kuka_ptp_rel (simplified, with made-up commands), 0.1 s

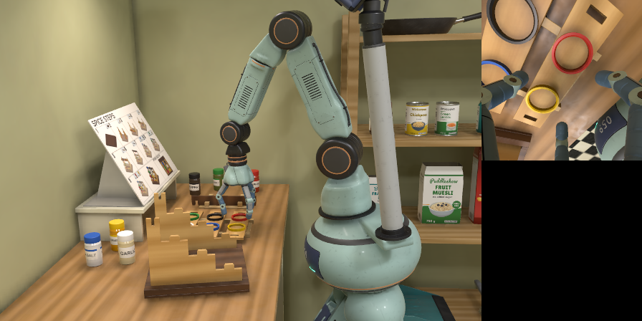R joints 29 8 139 8 28 157, 245 -146 918, -4 1 -100, -97 22 4, 91, tips 0 -54 147, 47 27 147, -46 27 146. Torso joints 270. Base. Camera 428 1373 1445, -12 -97 -23, -99 13 -3

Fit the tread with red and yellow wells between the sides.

PTP_REL {A1 0.00, A2 0.01, A3 0.04, A4 0.00, A5 -0.06, A6 -0.01}
GRIP(91.9)
